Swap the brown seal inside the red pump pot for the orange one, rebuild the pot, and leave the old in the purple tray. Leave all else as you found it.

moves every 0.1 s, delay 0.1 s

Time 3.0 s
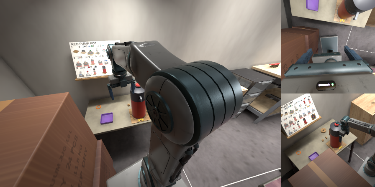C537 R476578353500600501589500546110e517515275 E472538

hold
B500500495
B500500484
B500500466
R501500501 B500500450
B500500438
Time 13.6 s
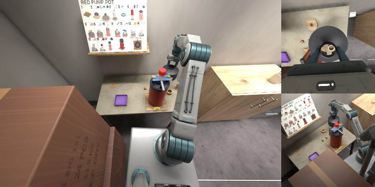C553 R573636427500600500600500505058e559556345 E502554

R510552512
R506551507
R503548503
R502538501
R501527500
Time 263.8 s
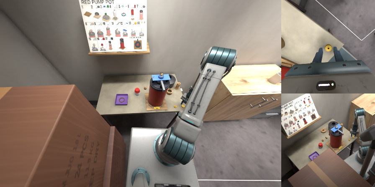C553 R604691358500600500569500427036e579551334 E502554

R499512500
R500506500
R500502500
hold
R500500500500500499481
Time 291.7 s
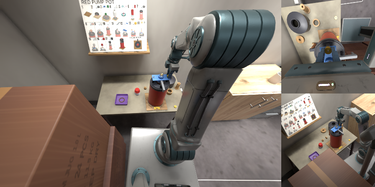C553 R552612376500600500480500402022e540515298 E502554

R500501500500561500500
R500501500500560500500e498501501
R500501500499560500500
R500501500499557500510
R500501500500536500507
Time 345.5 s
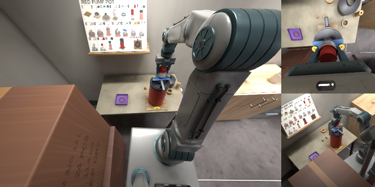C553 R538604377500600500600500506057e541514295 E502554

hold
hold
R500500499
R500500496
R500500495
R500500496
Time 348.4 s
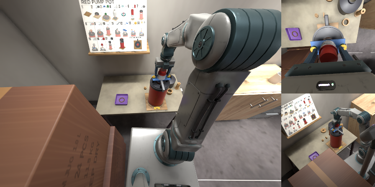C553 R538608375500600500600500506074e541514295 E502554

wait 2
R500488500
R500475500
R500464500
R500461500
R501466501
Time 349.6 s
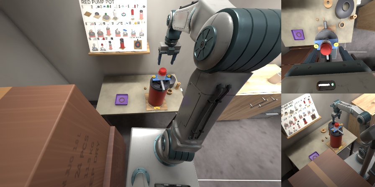C553 R544589384500600500600500506074e542515298 E502554

R527525540
R525532536
R523538530
R522543526501501500500
R520546522
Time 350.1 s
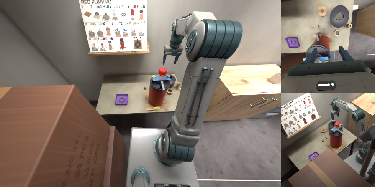C553 R557606402500600500600500505074e547525318 E502554

R519548519
R517549517
R517549516
R518548517
R520547518
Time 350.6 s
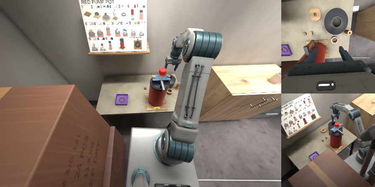C553 R566632411500600500600500505074e553538332 E502554

R520546521
R521545522501501500500
R519544522
R516542519
R510536512
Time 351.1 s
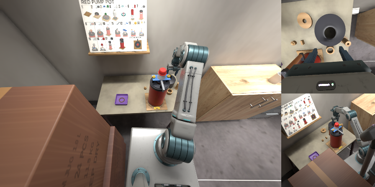C553 R576655422500600500600500504074e559557346 E502554

R504527504
R501514500
hold
hold
hold
hold
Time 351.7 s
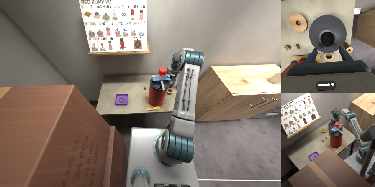C553 R577663423500600501600500504074e560562348 E502554

R499500510
R499501519
R500503522
R500503518
R500506511
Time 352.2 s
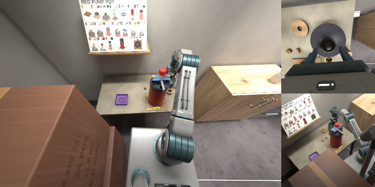C553 R577663431500600500600500504074e560570352 E502554

R500510504
R500513500
R500512500
R500508500
hold
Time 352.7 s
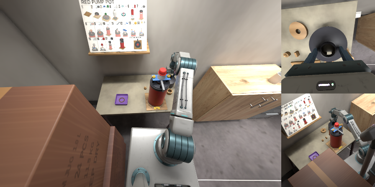C553 R577669432500600500600500504074e560575354 E502554

hold
R500500500500499500472
hold
hold
hold
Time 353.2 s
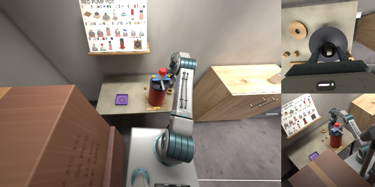C553 R577669432500600501600500505058e560575354 E502554

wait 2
R500487500
R499473499
R496457496
R493449491
R491444488
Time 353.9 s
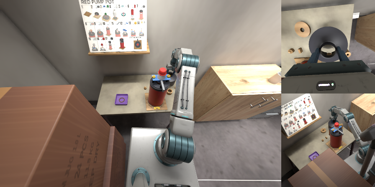C553 R576654431500600501600500505058e559564350 E502554

R489445485
R488446485
R487446484499500500500
R486446484
R486447484
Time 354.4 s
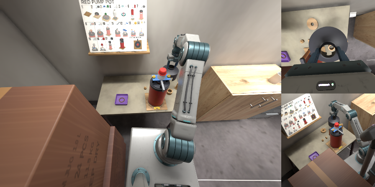C553 R569625422500600500600500505058e554545338 E502554

R486447484
R486446485
R485446485
R485446485
R485447484
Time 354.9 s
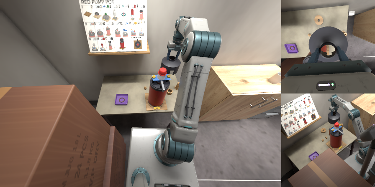C553 R562597414500600500600500505058e550533327 E502554

R485448483500499500500
R484449481
R483450478
R481453474
R479458468
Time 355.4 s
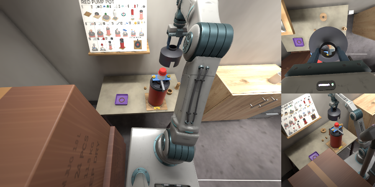C553 R553571403500600501600500506058e545524316 E502554

R478467461
R477477455
R477489452
R478499454499500500500
R484509466
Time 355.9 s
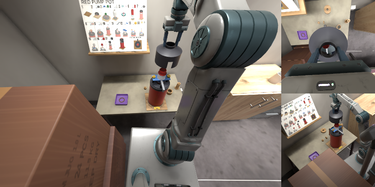C553 R541561380500600501600500506058e541514293 E502554

R491516480
R497523492
R499527497
R499529499
R500528500
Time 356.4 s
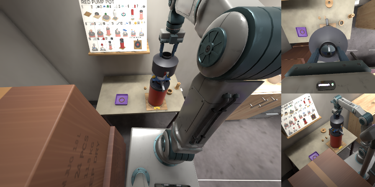C553 R538573375500600500600500506058e540512287 E502554

R500525500
R501521500
R500513499
hold
R500500500
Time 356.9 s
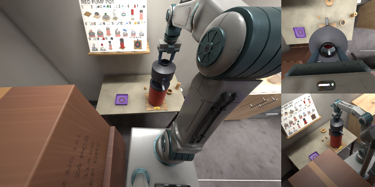C553 R538583375500600500600500506058e540512288 E502554

hold
hold
R500502500
R500504500
R500505501
R500505501
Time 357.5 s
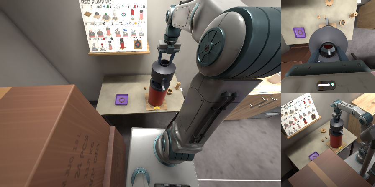C553 R538584375500600500600500506058e540512289 E502554

R500505500
R500505500
R500505500
R500505500
R500505500
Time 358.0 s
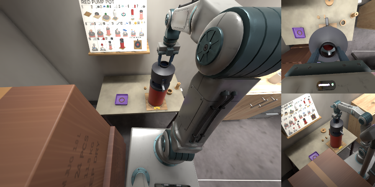C553 R538587375500600500600500506058e540513289 E502554

R500505499
R500505500
R500505500
R500505500
R500505499
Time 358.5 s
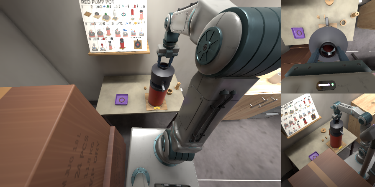C553 R538590375500600500600500506058e540513290 E502554

R500505500
R501505500
R501505500
R500505500
R500505500
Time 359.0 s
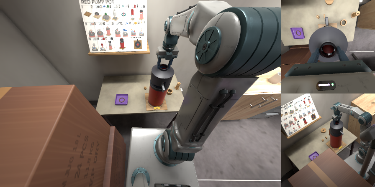C553 R538593375500600500600500506058e540513290 E502554

R500506500
R500506499
R500505500
R500505500
R500505500
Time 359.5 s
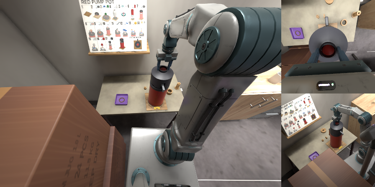C553 R538596375500600500600500506058e540513291 E502554

R500505500
R500505500
R500505500
R500505499
R500505499
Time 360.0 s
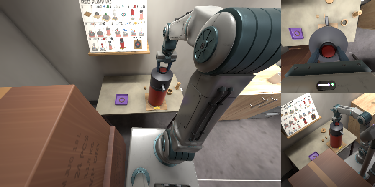C553 R538599375500600500600500506058e540513292 E502554

R500505500
hold
R500500500
hold
hold
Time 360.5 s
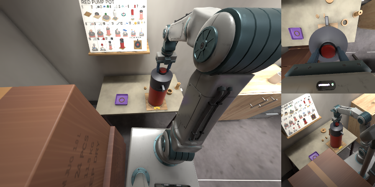C553 R538600375500600500600500506058e540513292 E502554

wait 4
R500501500
R500503500
R501504500
R500506500
R500507500
R500508500
R500510500
R500511500
R500513500
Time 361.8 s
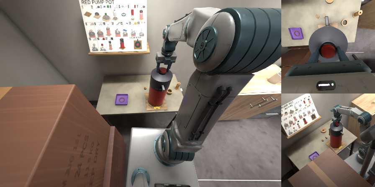C553 R538600376500600500600500506058e540513293 E502554

R500499501
hold
hold
R500500499
hold
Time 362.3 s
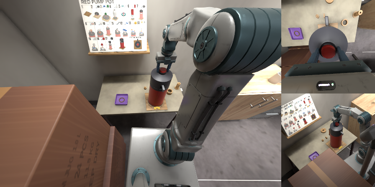C553 R538600375500600500600500506058e540513292 E502554

hold
R501499500
R501498500
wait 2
R500499500500500500518
hold
R500500500
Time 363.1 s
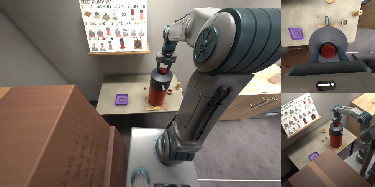C553 R538600375500600500600500506076e540513292 E502554

hold
hold
hold
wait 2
R500490500
R500480500
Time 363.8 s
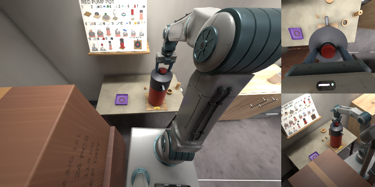C553 R538600375500600500600500506076e540513292 E502554

R500472499
R500469496
R501469487
R501471475
R501477465
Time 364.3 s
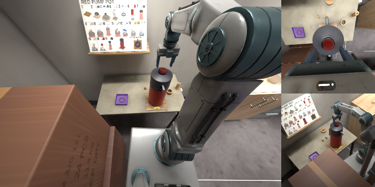C553 R539585371500600500600500506076e540511283 E502554

R500483463
R500491468
R500495478
R501499489
R501500496
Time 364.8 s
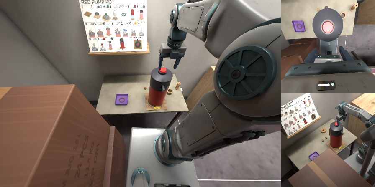C553 R538578356500600501600500506076e539510269 E502554

hold
hold
hold
hold
hold
